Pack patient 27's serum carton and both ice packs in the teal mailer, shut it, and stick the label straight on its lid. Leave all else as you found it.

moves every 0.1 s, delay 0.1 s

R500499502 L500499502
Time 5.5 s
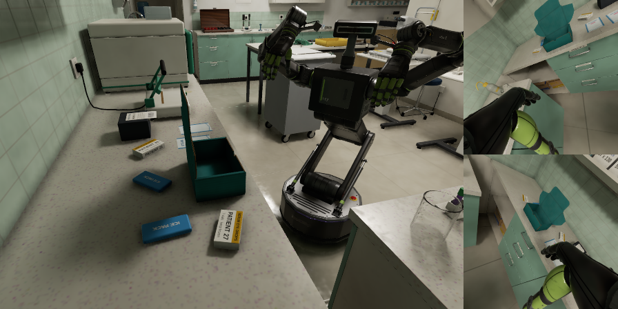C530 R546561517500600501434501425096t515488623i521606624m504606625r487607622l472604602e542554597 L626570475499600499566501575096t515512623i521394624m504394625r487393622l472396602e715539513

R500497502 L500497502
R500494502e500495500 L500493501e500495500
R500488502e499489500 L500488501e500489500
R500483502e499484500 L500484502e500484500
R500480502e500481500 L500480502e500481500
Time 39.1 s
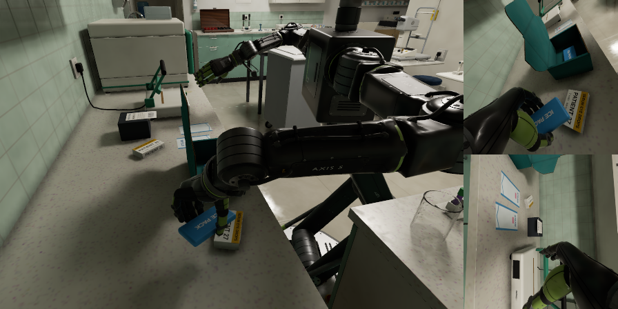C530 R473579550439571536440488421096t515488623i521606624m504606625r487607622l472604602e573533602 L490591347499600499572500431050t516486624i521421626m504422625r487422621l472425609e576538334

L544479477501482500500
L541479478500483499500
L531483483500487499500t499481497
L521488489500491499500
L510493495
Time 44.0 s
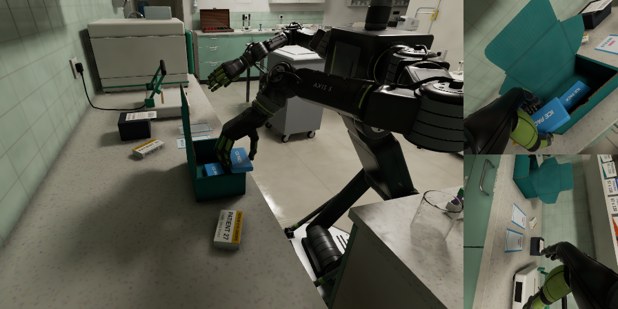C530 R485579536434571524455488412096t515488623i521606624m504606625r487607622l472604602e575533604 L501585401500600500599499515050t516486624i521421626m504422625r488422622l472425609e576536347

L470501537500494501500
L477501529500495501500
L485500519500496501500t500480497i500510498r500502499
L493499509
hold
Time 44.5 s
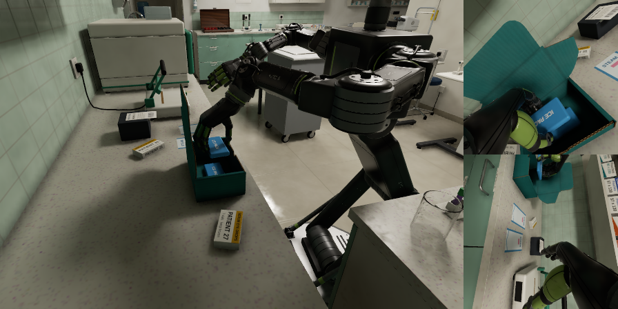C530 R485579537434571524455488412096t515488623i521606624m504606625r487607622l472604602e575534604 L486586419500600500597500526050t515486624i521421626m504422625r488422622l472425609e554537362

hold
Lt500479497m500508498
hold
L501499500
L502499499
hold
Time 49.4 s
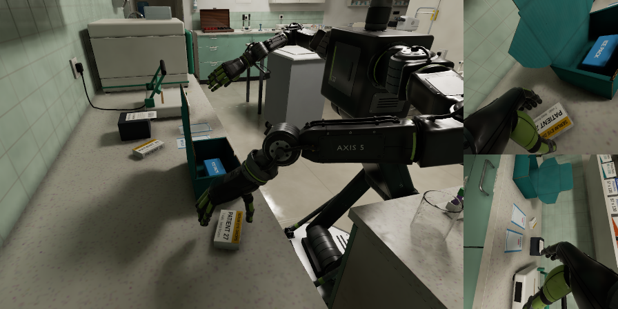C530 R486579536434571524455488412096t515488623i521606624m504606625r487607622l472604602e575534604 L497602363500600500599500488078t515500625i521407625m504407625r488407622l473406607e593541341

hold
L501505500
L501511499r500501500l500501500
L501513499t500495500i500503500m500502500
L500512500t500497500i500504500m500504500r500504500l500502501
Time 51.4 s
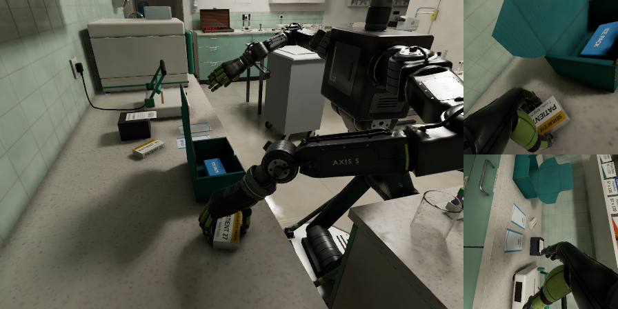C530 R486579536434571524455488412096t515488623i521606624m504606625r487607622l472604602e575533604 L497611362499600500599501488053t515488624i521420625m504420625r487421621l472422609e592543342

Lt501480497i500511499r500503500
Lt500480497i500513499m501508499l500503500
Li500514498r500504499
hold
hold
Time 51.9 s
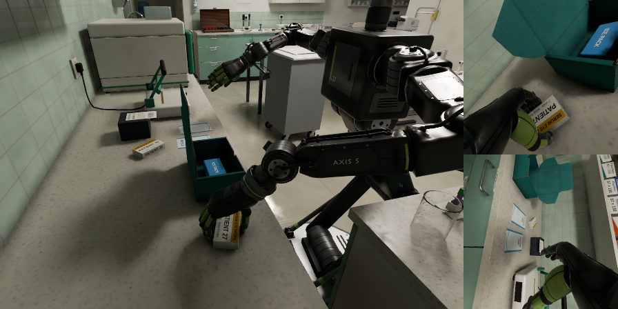C530 R486579536434571524455488412096t515488623i521606624m504606625r487607622l472604602e575533604 L497611362499600500599501488049t516486625i521421625m504421625r487422621l472424609e592543342

L502493500
L502483501500499499500i499511498l500502500e501492499
L501469507500496500500
L503461514500493500500
L502460525500492500500
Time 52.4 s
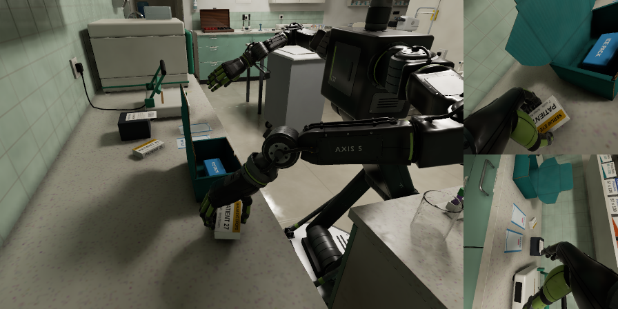C530 R485579536434571524455488412096t515488623i521606624m504606625r487607622l472604602e575533604 L497602364500600500600500492049t516486625i521421625m504422625r487422621l472424609e593541342

L500464534499491500500t499481497i500510499m500506499r501502500l501501500
L497472542499490500500
L495479546500490499500
L492485548500491499500
L490490549500491500500e460495517
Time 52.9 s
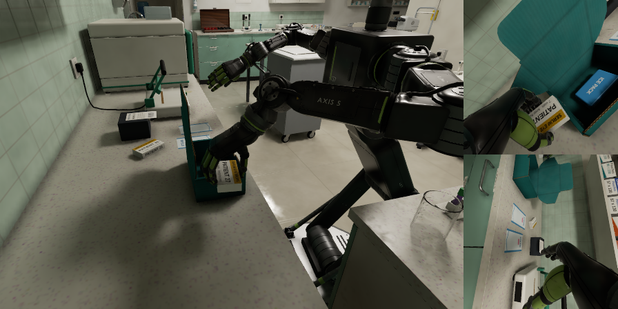C530 R485579536434571524455488412096t515488623i521606624m504606625r487607622l472604602e575533604 L495587385500600500599500510049t516486625i521421625m504422625r488422621l473424609e585537344

L488494549500490501500e456495521
L487497548500491500500e455496526
L487500546500493500500e457498529
L488501542500496500500
L491501532
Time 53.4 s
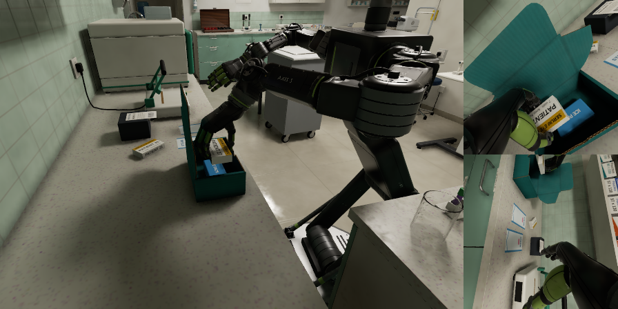C530 R485579536434571524455488412096t515488623i521606624m504606625r487607622l472604602e575534604 L488585411500600500597500525050t516486625i521421625m504422625r488422621l473424609e562536355

L494501521
L498500510500500501500
L500499502
hold
hold
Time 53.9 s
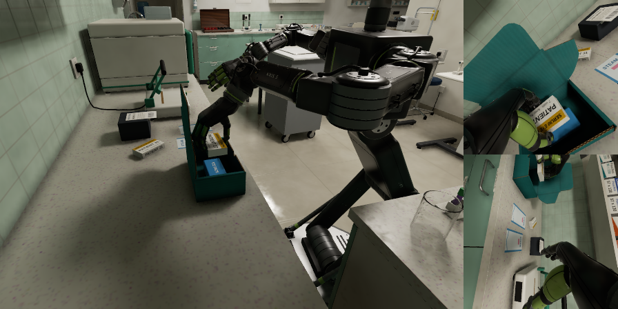C530 R486579536434571524455488412096t515488623i521606624m504606625r487607622l472604602e575534604 L485586419500600500597500526050t516486625i521421625m504422625r488422621l473424609e554536363

hold
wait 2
L501499498
hold
Lt498482497l499501500
hold
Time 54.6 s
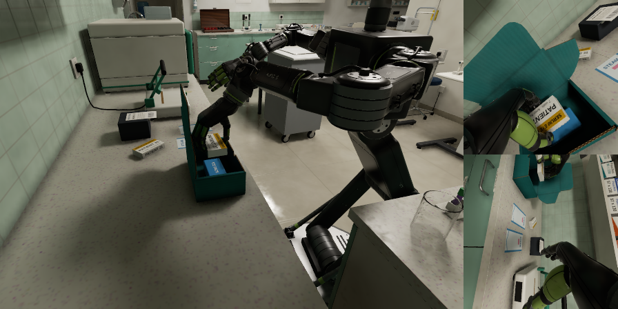C530 R486579536434571524455488412096t515488623i521606624m504606625r487607622l472604602e575534604 L485586419500600500597500526050t516486625i521421625m504422625r488422621l473424609e554536362

hold
L502506500
L502515500
L501523500
L501526500
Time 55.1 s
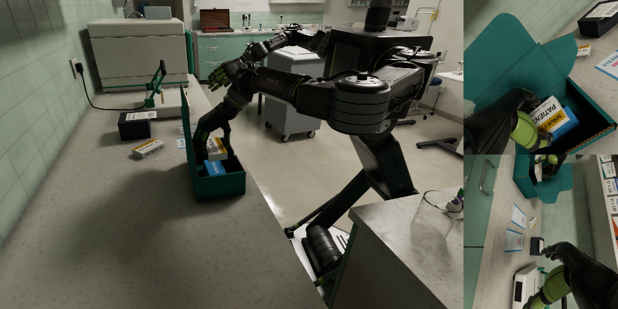C530 R486579536434571524455488412096t515488623i521606624m504606625r487607622l472604602e575534604 L485590419500600500597500526050t515486625i521422625m504422625r488422621l472424609e554538362

L502523500
L501518500e498506503
L501515499
L501513500t500486498i500507499m500505499r500502500
L502508500t500495500i500502500m500502500r500501500l501500500
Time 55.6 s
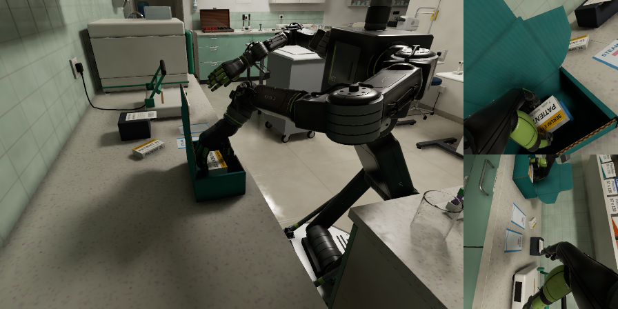C530 R485579536433571524455488412096t515488623i521606624m504606625r487607622l472604602e575533604 L485602419500600500597500526050t515486625i521422625m504422625r488422621l472424609e554543363

Lt500501500i500499500m500499500r500499500l500499500
Lt500503500i500497500m500496500r500496500l500496500
Lt500504500i500495500m500495500r500494500l500495500
Lt500506500i500492500m500493500r500492500l500487500
Lt500504500i500495500l500490500
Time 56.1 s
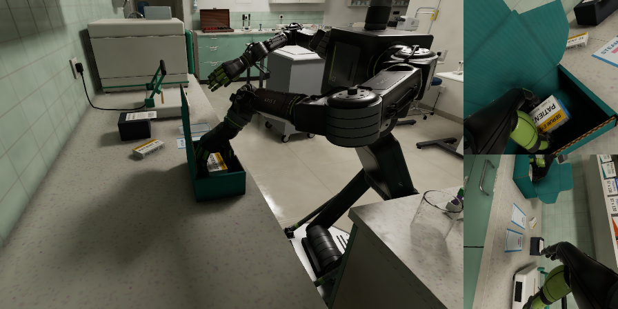C530 R485579536434571524455488412096t515488623i521606624m504606625r487607622l472604602e575533604 L485603419500600500597500526058t515490625i521417625m504417625r488417621l472420609e554544363

Lt500502500m500497500r500497500l500495500
hold
Lt500499500
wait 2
R498497491497502498500t500503501i500498501m500499500r500498500l500499501 L501490499
R495495483494504495500t500511503i500494502m500497501r500495500l500496502 L501480499i500501500r500501500l500501500
R493494477493504493500t500504501i500496501m500495500l500497502e473489489 L502470498501499500500t500495500i500503500m500502500
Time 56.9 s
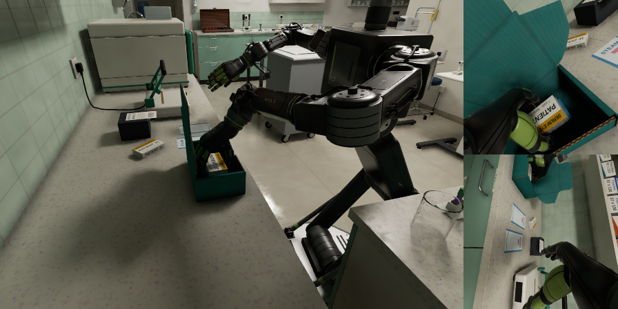C530 R485579535435572524453487413096t515488623i521605624m504606625r487606622l472604602e574533604 L485602419500600500597500526064t515493625i521413625m504413625r488413621l472412609e554544363

R492494475492505492500t500508502i500496501m500496500r500494500l500496502e472490488 L505464495503499501500t500496500i500504500m500504500r500504500l500503500
R492493474491505492500t500518502i500491502m500494500 L513464487506500502500t500495500m500502500
R492492474491505492500t500502499i500501499r500495500 L520468479508500502500i500505500m500504500r500504500l500504500
R492493474491505492500i500505498m500496500r500496500 L522473472509500502500t500497500i500502500m500501500r500504500l500503500
R492493474492505492500t500493498i500502498m500496500r500495500l500496502 L519475469510500502500t500491499i500505500m500503499r500506500l500505500
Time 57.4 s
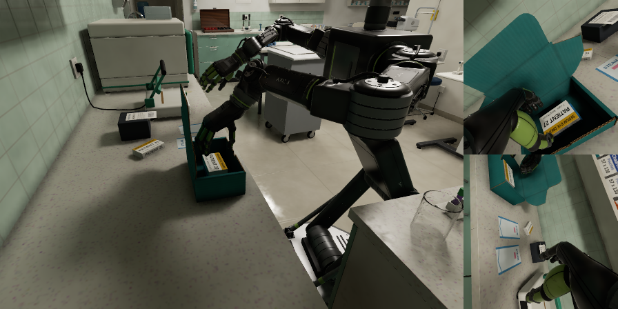C530 R480577522449584517443482420074t515506627i521592628m504599626r488598622l472599605e559527597 L490585414497600508596500527055t515487625i521418625m504417626r488417621l473416609e562537356

R491493475492506492500t500501499i500499498m500496500r500496500l500495502 L514476466510500502500t500501500i500501500m500502500e541494478
R490493476491506492500t500504500i500496498m500496500r500495500l501494503 L509477465509500502500t500495500i500504500m500503500r500505500l500505500
R490493477491505492500t500504500i500496499m500496500r500496500l500497501 L504478464509499502500t500498500i500505500m500504500
R491494477491505492500t500505500m500496500r500495500l500495502 L500479463509499502500t500496500m500505500r500505500l500504500
R491492477491505493500i500496500m500495500r500496500 L495479463509500502500t500496500i500505500m500505500l500504500
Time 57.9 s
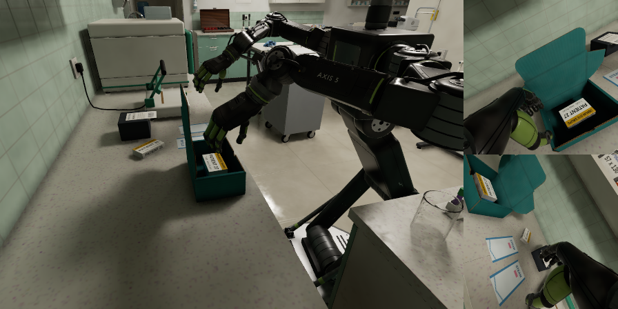C530 R476574508464593508432480430074t515502624i521591626m504593626r488591622l472593608e547521587 L496572396493597525596500527045t515482624i521424625m504421625r488425621l473422609e584535344

R491492477491505493500t500504500i500496500m500495500r500495500l500494501 L490480464509500503500t500496500i500505500m500505500r500505500l500504500
R490492477491506492500t500504500i500496500m500495500r500495500 L485483465509500503500t500496500i500505500m500505500r500504500l500505500
R490493477491506492500t500504500i500496500m500495500r500495500l500496500e485493480 L481486466509500502500t500496500i500504500m500505500r500504500
R490492478491505492500t500504500i500496500m500495500r500495500l500496500 L475492470509499502500t499496500i500503500m500505500e489501504
R490491478491505492500t500504500i500496500m500495500r500495500l500496500 L472498477509499503500t500496499i500502500m500501500e484501505
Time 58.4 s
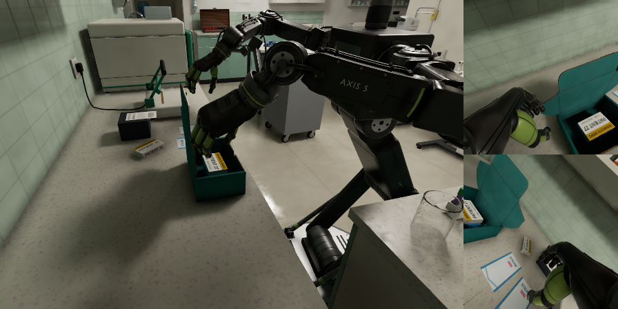C530 R470570494479598495422480441061t515508624i521585626m504585626r488583622l472585609e538518578 L489562376489590541596499527031t516476624i521431625m504429625r488431621l473429609e590535342

R490491478491505492500t500504500i500495500m500495500r500495500l500496500 L478504491507499503500t500499500i500501500
R491493479491505492500t500509500i500495500m500494500r500495500l500496500 L487510503504500501500t500493498i500504499m500502499
R491493479491506493500t500504500i500495500m500494500r500495500l500496500 L495506505502500501500t500501500i500499500m500502500
R491492479491506493500t500509500i500495500m500494500r500495500l500496500 L500501503i500499500
R491492478492505492500t500504500i500495500m500494500r500495500l500496500
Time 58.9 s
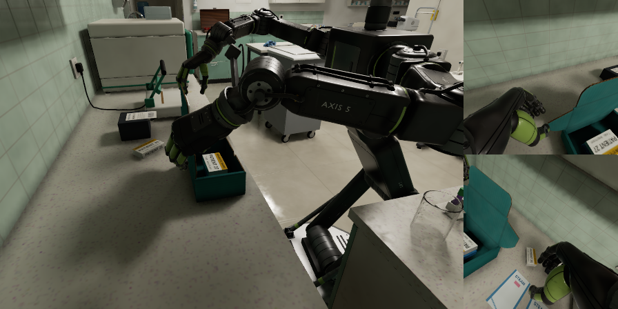C530 R465567481493598480413484453045t515517624i521578626m504576626r488575622l472578609e531518567 L479565371486585551596499528022t515470623i521435625m504432625r488432621l473430609e584537344

R491493478492505492500t500504500i500494500m500494500r500495500l500496500
R490494478491506492500t500504500i500494500m500495500r500496500l500496500
R490495477490506492500t500504500i500495500l500496500
R491496473489506491500i500498500
R492499470489507490500t500508498i500495499m500497499e489507472
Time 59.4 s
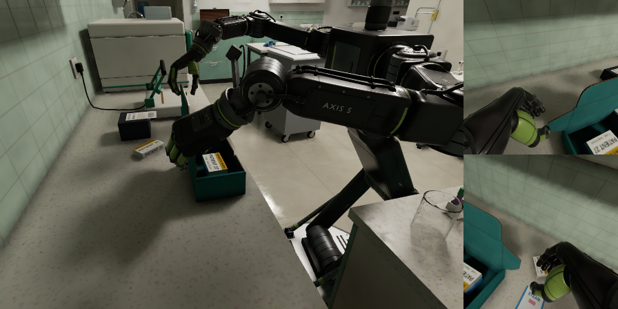C530 R459563467505593464407492464030t515523625i521569626m504568626r488569622l472572609e525520556 L479565371485585551596500528026t515474624i521433625m504433625r488432621l473430609e584537344

R495504474490507491500t500502500i500499500m500500499e492506477
R499508481492505493500
R501505491495503497500m500501500
hold
hold
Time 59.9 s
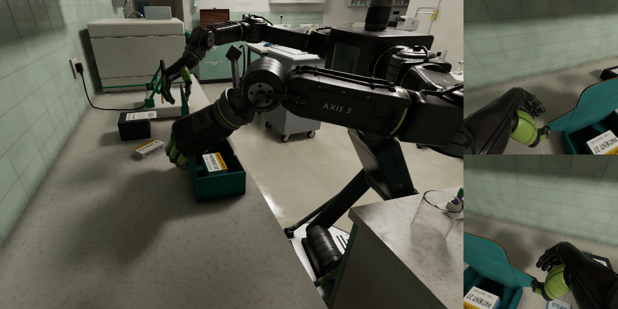C530 R457565454514585449403501475025t515526624i521567626m504568625r488568622l472571609e521523547 L479565371485585551596500528026t515474624i521433625m504433625r488432621l473430609e584537344

hold
hold
L501499501
L501499503
R501499502
hold
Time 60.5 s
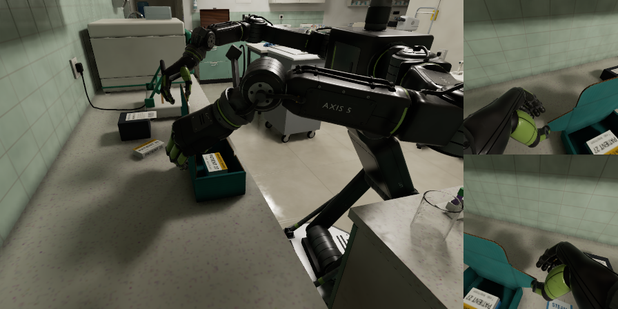C530 R457565454514585449403500475026t515526625i521567626m504568625r488568622l472571609e521523547 L479565372485585551596500528026t515474624i521433625m504433625r488432621l473430609e584537344

hold
hold
R503505496t500503499i500498499r500498500l500498500 L500504507t500498500i500501500m500501500r500501500l500502500
R504511490t500508498i500496499m500499500r500496500l500496500 L498510514t500492498i500504499m500502499r500503500l500504500
R505516485t500503499i500498499m499500500 L496515518t500496500i500504500m500504500
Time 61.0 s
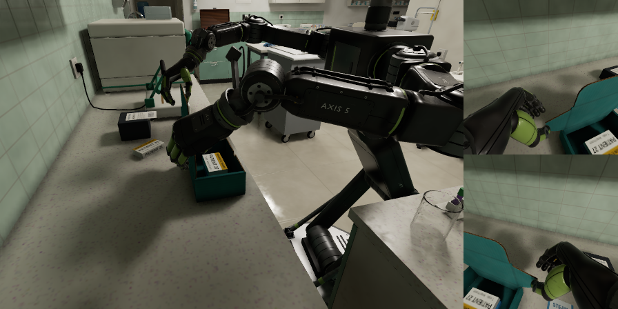C530 R458567453514585449403500475023t515528624i521566625m504568625r488567622l472569609e521524547 L479566374486585551596500528025t515473624i521433625m504433625r488433621l473431609e584537344

R505516484t500508498i500496499m500498499r500496500l501496500 L495516519t500496500i500502500m500501500r500504500l500504500
R506515485t500500501i501498501m500496500 L496515518t500501502i500502501m500503501
R505513488 L497512515t500499500i500501500m500501500
R503507494m500497501 L499507510t501490497i500506498m500504499
Rt500503499i500498499m500499500 Lt500495499i500502499m500502499
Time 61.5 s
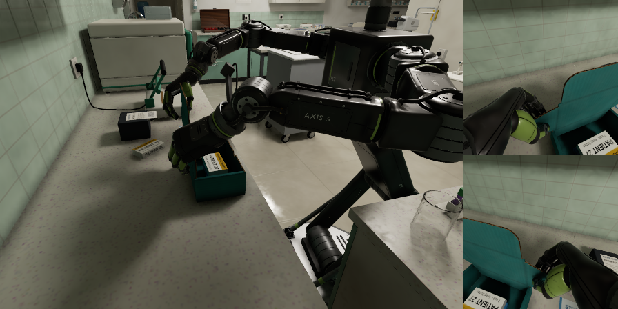C530 R459576445514585449403500475016t515532624i521562626m504564625r488563622l473565609e519527541 L476575382486585551596499528016t515468624i521438625m504437625r488437621l473435609e581540345

Rt501512497i499493498m500498499 Lt501491498i500505499m500503499
Rt500502500i499498500m500499500r500494500l500494500 Lt501492498r500505500l500505500
Rt500505499i500497500m500498500 Lt501487495i500507498m500503499
Rt501511496i500494498m500496499r500495500l500495500 Lt501487495i500507498m500504499r500505500l500505500
Rt502517493i500490496m500494498r500497500l500497500 Lt501488495i499508497m500504499l500503500
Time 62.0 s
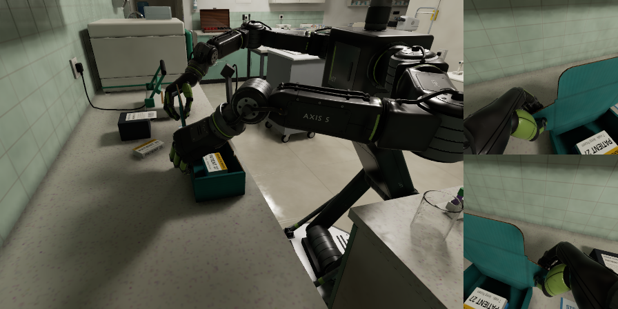C530 R459576445514585449403500475006t515538623i521558625m504561625r488557622l473559610e519527540 L476575382486585551596499528000t516457621i521443624m504441624r488442622l473440609e581540345

R502499501 Li499509497r500503499
Rt501512495i499491497m500497499r500496499 Lt501488495m500503499r500504499l500502500
Rr500496498l500499500
Ri499490496m500497499 Li500509497m501503499
Rt501513495i500490496l500498500 Lt502487495l500501500
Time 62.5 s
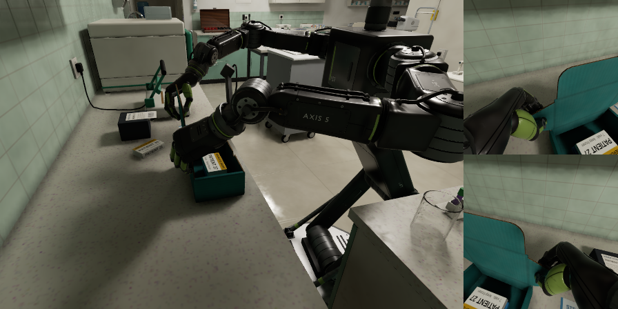C530 R460576445514585449403500475000t516542621i520556624m504557623r487555621l472557610e519527540 L476575382485585551596500528000t516457621i520444624m504443624r488444622l473443609e581540345

Li500510497
Rm500498500 Lt501486494m500503499l500501500
R502499501500501500500i499490497
R503499501500505500500t502514494i499489496m500497499 L503498502499495500500i499510496m500504499l500501500
R505499502500511500500e502485497 L505498503499489500500
R508499502500515500500e502483495 L507499504500485500500e505495498
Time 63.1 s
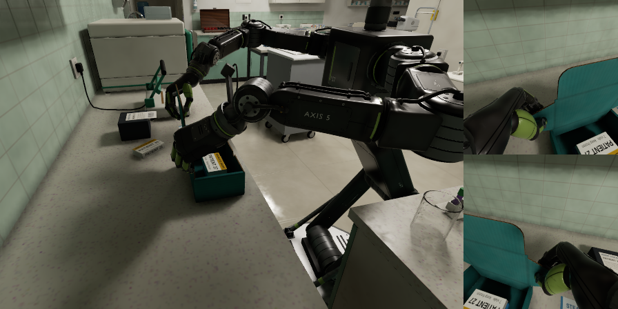C530 R460576445511585448402500480000t516542622i521555625m504556624r487555621l472555610e519526540 L476575382483585550594500533000t516457622i521444625m504443624r488444622l473444609e581540345

R509499501500518500500 L508499504500482500500
R509499501500519500500 L508499505499481500500
R509499500500519500500 L507500506500481499500
R508499499500519499500 L506500506500481499500
R509499498500519499500 L506499507500481500500
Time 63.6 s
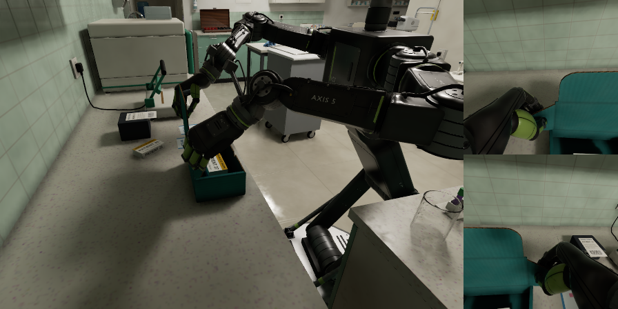C530 R463576445492585448401500514000t515542622i521555624m504556624r487557622l472555610e520519538 L479575384467585541578500562000t516457622i521445624m504443624r487442622l473445609e583538344

R510499497500519500500e500493479 L506499508500481500500t502485494r501505498l499501500
R510499496500519500500 L506499510500481500500
R511499494499518499500 L506499512500482500500
R511500493499516499500t502513495i499490497r501496499l500499500 L505500513500484499500t503487495i500509497r500504498
R510500492500511499500t501511496i499491497r501497499 L504500513500489499500t502490496i500508497r500503499
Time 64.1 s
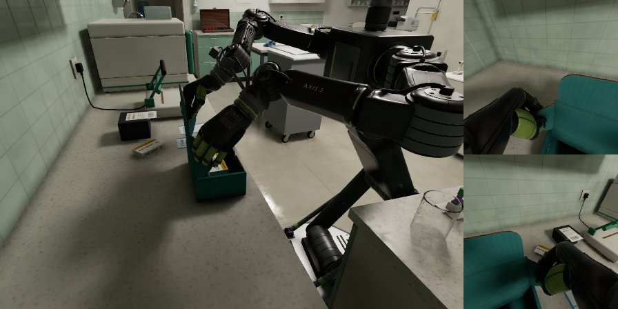C530 R467576444475585453412500547000t515543622i521555625m504556624r487556621l472555610e520517528 L482575387454585527552501585000t516456622i521444625m504443624r488444622l472446609e577539347

R509500492500505499500t501507498i500493498m500498500r500499500 L502499512500495500500t501494498i500506498m500502499r500501500
R507500493500502499500t500502499i500496499m500499500 L501500511t500498499i499503499m500501500r500499500
R506501493t500499500i500499499m500501500r499502500l500501500 L500500511501500499500t499501500i500501499m500499500r500497501l500499500
R502501491t499497500i500500499m500503500r500504500l500504500 L496500510t499503500i500499499m500496500r500496500l500497500
R499501490499499500500 L493501508500501500500
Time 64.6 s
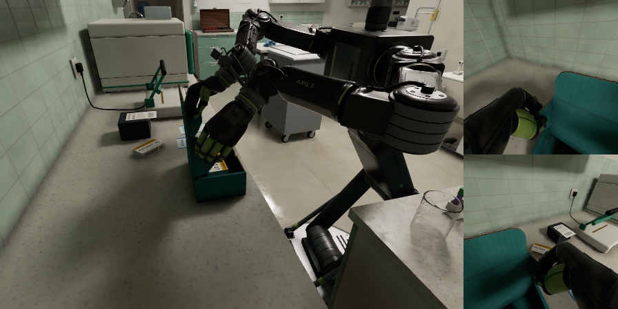C530 R469575441470585456417499555001t516542622i520560626m504557624r487555621l472555610e521517521 L482574390452585523544500590001t516457622i521439626m504443624r488443622l472445609e572539349

R503503492499499501500m500501500 L498503510500502501500m500498500r500498500
R511505494499498501500 L506505512500502502500i500504499
R518507496499498502500i500494498 L513506513500501502500i500505499m500501500e501502500
R522509497499499503500i500492498 L517508513499501502500i500507499e503500498
R522511498498499503500t500501499i500490497e497515502 L517511513499502504500i500509498
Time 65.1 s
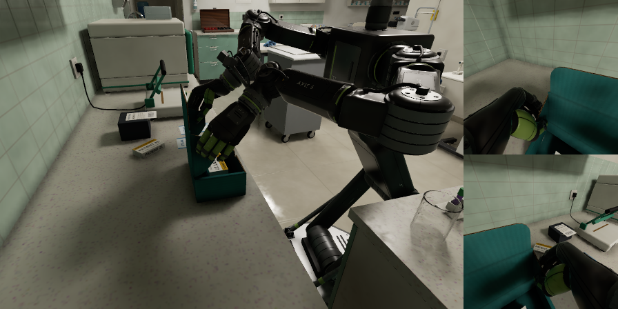C530 R472576440467583455417496555007t515539622i520565626m504558624r487558621l472558610e520517520 L484575394449583522543503590008t516460622i521434626m504441624r488441622l472443609e571540350

R522514499498498504500i501488497e495523505 L518514512499502505500i500511497
R521514500498498505500i501485496e495524505 L517515510499502505500i500513497
R520517500498498505500t499502499i500484495e495528505 L516516510499502505500t499498499i500515496
R518518500498497505500t499503499i499482495e496530504 L515518509499502505500i500516496
R516519500498497504500i499481494e498528501 L513519508499502505500t499497499i500517496
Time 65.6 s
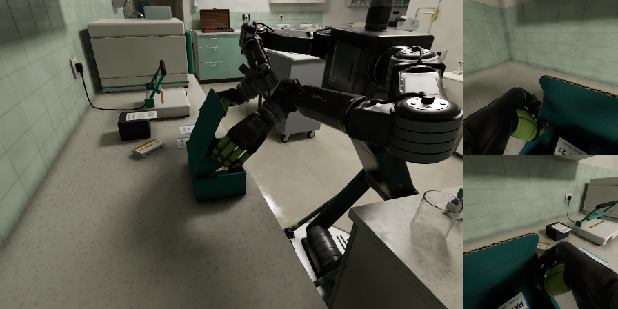C530 R481582441457577453418489556009t516538622i522566626m504558624r487558621l472558610e518527522 L493582396439577519542511590010t516462623i520433626m504441624r488441622l472443609e575543348

R512518501499498503500t499498501i500491498m500501501r500497500e498526503 L511517505499502503500i500518495
R509514502499498503500t500502500i500493498m501500500e499520504 L509512503499502502500t499495498i500518494e502503501
R505508501t500507498i499493498m501499500e500511503 L505507503i500518494e504504498
Rt501507498 Lt499494498i500517494
Rt500504499i500494499 Lt499493498i499517494
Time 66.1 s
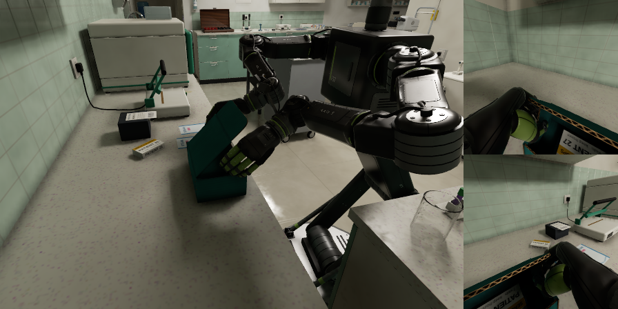C530 R485588443453573451418484556007t516538622i521564626m504558624r488556621l472558610e518538524 L497588396434573518541516590009t516463623i521438626m504441624r488441622l472443609e578546347

Rt500501500 Lt499492498i499517494
Rt499499500m500501500 Lt499492497
Rt499497501i500495499 Lt499502501i500509497m500503501r500505500l500505500
Rt498497501i500496499m500502501 Lt499504501i501503499
Rt499497501i500497499 Lt499504502i501501500m500504501r500505500
Lm500505500r500505500
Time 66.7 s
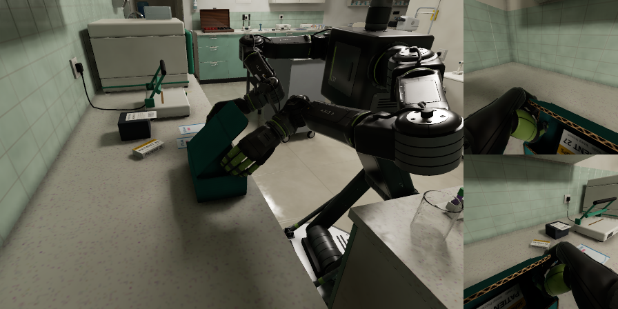C530 R485588443453573451418484555010t516536623i521565626m504559625r488556621l472558610e518538524 L497588396435574518542515590010t516465624i521438625m504443625r488444622l472446610e578547347

Rt499498500 Li500501500m500505500
Rt500498500 Lt500496499i500504499m500500499r500501500l500498500
Lt501491497i500506498m500499499r500499500
Rt500499501i500495499m500501500r500506500l500505500 Lt501488496i500509497m500500499
Rt500493501i500502499m500508500r500513500l500510500 Li500510497
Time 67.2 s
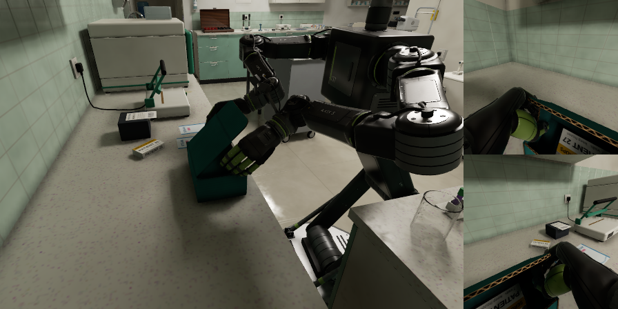C530 R485588443453573451418485555014t515533624i521565626m504560625r488556621l472558610e518538524 L497588397435574518542515589009t516465624i521436626m504447625r488448622l472446609e578547347

Rt500491500i500504499m500510500r500513500l500508500 Lt499494498i500509497
Ri499505499l500508500 Li500509498
Rt500496500l500505500
Li499510498
Li499510497m500501499
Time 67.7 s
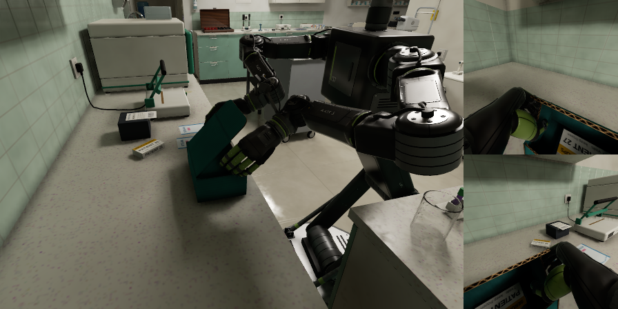C530 R485589442453573451418485555030t515525624i520571625m504569625r487569621l472570610e518538524 L497587397435573518542515589004t516461623i521436626m504447624r488447622l472445609e578547347

R502500502
R509499506i501498500e500507505
R516496512e500512512
R514491523i501496500e501515524 L501501503
R508487532500499500500t500498500i500499500m500502500r500502500l500503500e502509535 Lm500501500
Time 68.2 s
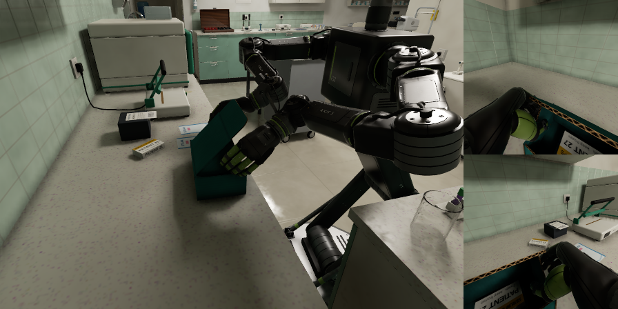C530 R489588446454574451417485554031t515524624i521570625m504570625r487570621l472571610e518541527 L497588397435574519543515589002t516460623i521439625m504448624r488447622l472445609e577547347

R500484532503496499500i500501500
R494481526506493499500t499498499i500505500m500504500r500505500l500505500 Lt498495499
R491477512507489499500t500497500
R490475502509487498500t500495500i500506500m500505500r500506500l500505500
R490475495509487498500t500496500e503472506
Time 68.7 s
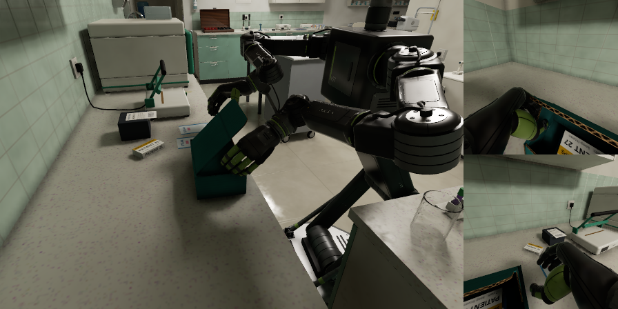C530 R487578458462579452411482542039t515520624i521574625m504574625r487575621l472576610e519537544 L497588397435574519543515589002t517461623i521440625m504448624r488447622l472445609e578547347

R490475491509487498500t500495500i500505500m500505500r500505500l500505499e502475503 Lt497494498r500501500l500501500
R491476488509487498500t500496500i500504500m500504500r500504500l500504499e502478498
R492477486509487498500t500495500i500505500m500505500r500505500l500505500
R494479484509487498500t500495500i500505500m500505500r500504500l501503500
R493478483509487498500t500495500i500505500m500505500r500504500l501504500
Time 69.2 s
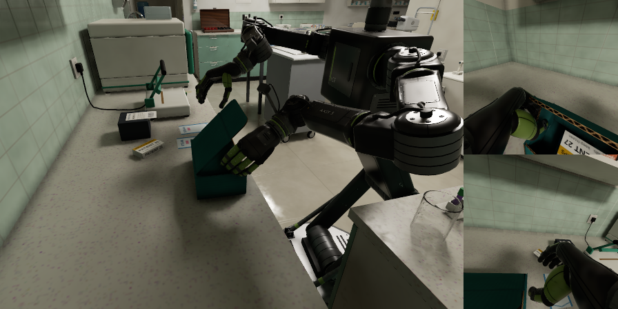C530 R483566451477588459403481515053t515513624i521581625m504581625r487582621l472584609e521524545 L497588397435574519543515589002t516461623i521440625m504448624r488448622l472446609e578547347

R494480482509487498500t500495500i500505500m500505500r500504500l500505500
R496481480509487498500t500495500i500504500m500504500r500505500
R497484478509486498500t500495500i500504500m500505500r500505500l501502500
R497486476509486498500t500495500i500505500m500505500r500505500l500503499
R499487476508487499500t500495500i500505500m500505500r500505500l500505498e501490474
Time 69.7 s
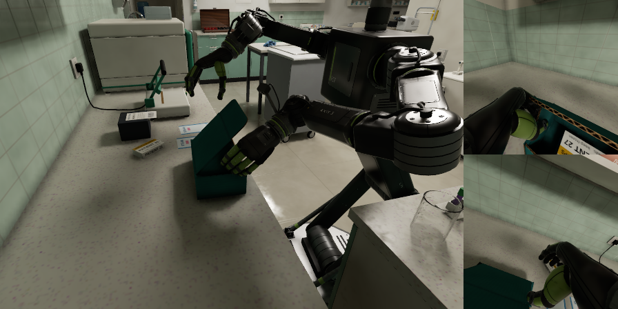C530 R480557440490595471402486487068t515505624i521588625m504589625r487589621l473590609e521517536 L497588397435574519543515589002t516461623i521440625m504448624r488448622l472446609e578547347

R500490475508487499500t500495500i500505500m500505500r500505500l500505498e502490473
R502493475509487498500t500495500i500505500m500505500r500505500l500505498e502495469
R503495474509487498500t500495500i500505500m500505500r500505500l500505498
R504499473509487499500t500496500i500504500m500504500r500504500l499505498
R505504473509487499500
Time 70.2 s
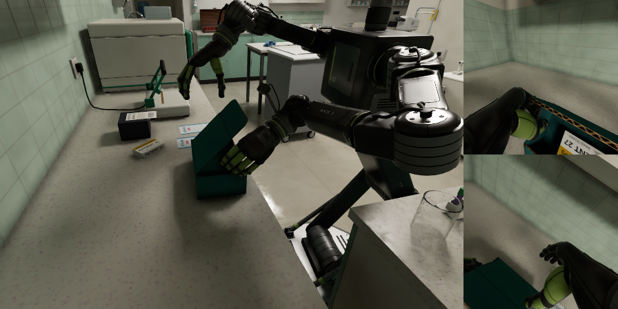C530 R480553426499599486408494461084t515497624i522597625m504597625r487597621l472597606e522513520 L497588397435574519543515589002t516461623i521440625m504448624r488448622l472446609e578547347

R506510475509486498500
R507515479509486498500 Lt496494498
R510519488507489499500
R512519497504493499500
R513517504
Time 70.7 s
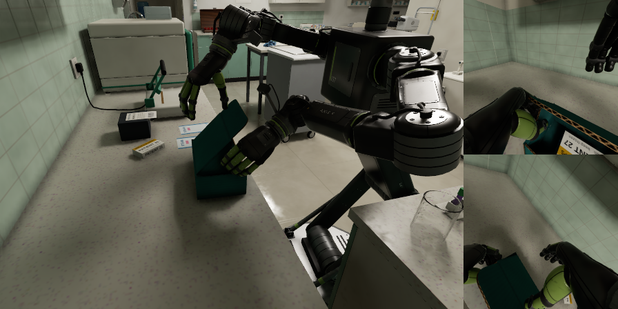C530 R484561415504600502420505441087t514496624i522598625m504598625r487598621l472599605e524517503 L497588397435574519543515589002t516461623i521440625m504448624r488448622l472446609e577547347

R513513506e497501507
R509507504
R504501502500500500500
Rt501499500
Rt501498500
Lt498496498i500504499
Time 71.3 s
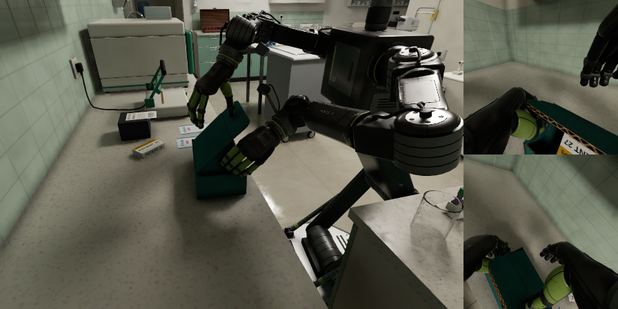C530 R488566417505600503421506440086t514497625i522598625m504598625r487598621l472599605e523519506 L497588397435574519543515589002t515461623i520440625m504448624r488448622l472446609e577547347

Lt499499500i500501500
Lt500501500i500499500m500499500r500499500l500499500
Lt500503500i500497500m500496500r500496500l500496500
Rt501498499 Lt500505500i500495500m500494500r500494500l500494500
Lt500514500i500487500m500486501r500487500l500483500
Lt500512500i500490500m500487501r500490499l500486500
